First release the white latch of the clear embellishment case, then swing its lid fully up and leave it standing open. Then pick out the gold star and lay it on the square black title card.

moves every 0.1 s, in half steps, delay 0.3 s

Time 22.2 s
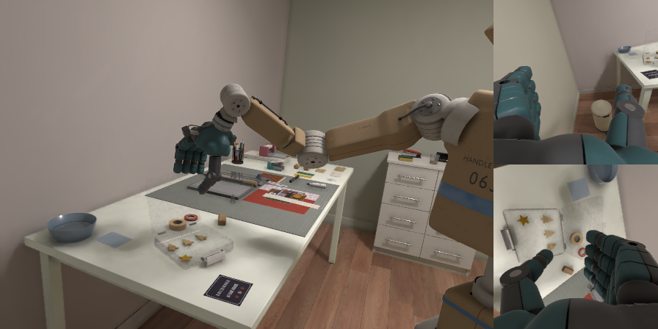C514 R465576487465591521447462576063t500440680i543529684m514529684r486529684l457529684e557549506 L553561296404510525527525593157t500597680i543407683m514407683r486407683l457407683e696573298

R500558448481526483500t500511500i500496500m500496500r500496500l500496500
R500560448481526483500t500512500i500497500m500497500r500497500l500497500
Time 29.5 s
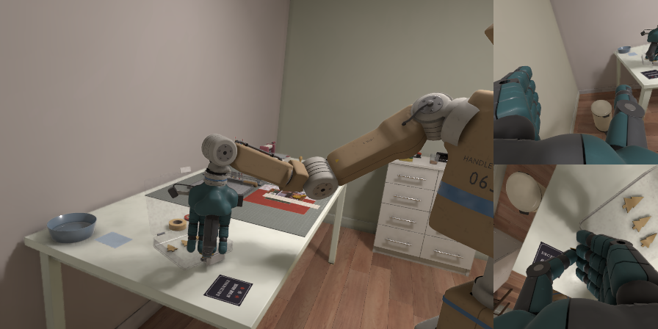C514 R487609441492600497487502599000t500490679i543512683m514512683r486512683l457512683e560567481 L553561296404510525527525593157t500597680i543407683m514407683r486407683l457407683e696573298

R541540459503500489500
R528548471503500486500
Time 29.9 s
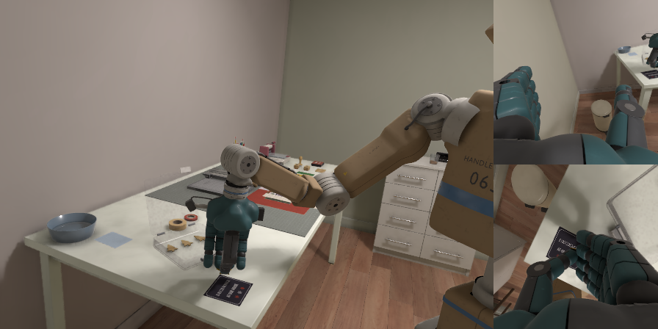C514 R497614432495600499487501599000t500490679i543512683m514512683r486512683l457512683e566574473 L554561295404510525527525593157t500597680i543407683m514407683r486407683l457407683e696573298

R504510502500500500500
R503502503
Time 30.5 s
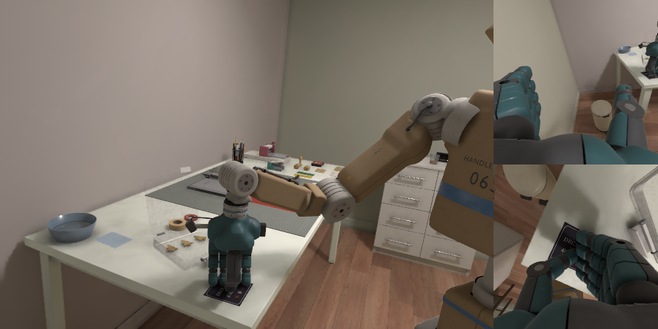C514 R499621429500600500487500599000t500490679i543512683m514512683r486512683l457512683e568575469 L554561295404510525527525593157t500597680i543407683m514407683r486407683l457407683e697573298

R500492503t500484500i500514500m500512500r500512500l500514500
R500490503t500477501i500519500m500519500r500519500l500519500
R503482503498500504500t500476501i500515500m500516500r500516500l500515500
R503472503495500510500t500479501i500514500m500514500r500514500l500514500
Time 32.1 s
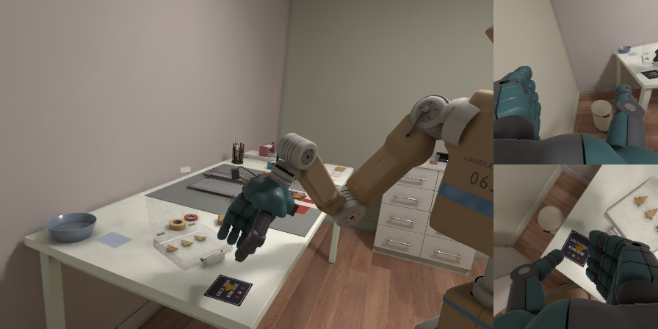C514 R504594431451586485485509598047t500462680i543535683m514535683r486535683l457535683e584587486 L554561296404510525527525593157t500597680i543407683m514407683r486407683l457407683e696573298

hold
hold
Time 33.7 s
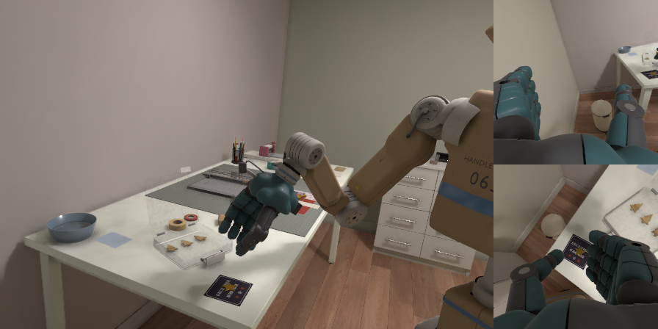C514 R504593431448584483484510598047t500462680i543535683m514535683r486535683l457535683e584587488 L554561295404510525527525593157t500597680i543407683m514407683r486407683l457407683e696573298

done
